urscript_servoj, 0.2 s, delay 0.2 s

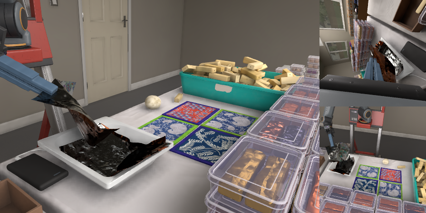R joints 45 25 129 89 59 -49, 569 -189 200, 76 44 -47, -49 -7 -87, 2. Torso joints 591. Camera 1018 -476 352, -50 79 -34, 84 55 4
servoj([0.7926, 0.4278, 2.2548, 1.5607, 1.0272, -0.8546])
rq_move(252)
set_torso([0.591])

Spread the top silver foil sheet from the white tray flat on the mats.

servoj([0.7158, 0.3506, 2.2390, 1.4496, 1.1361, -0.5882])
rq_move(246)
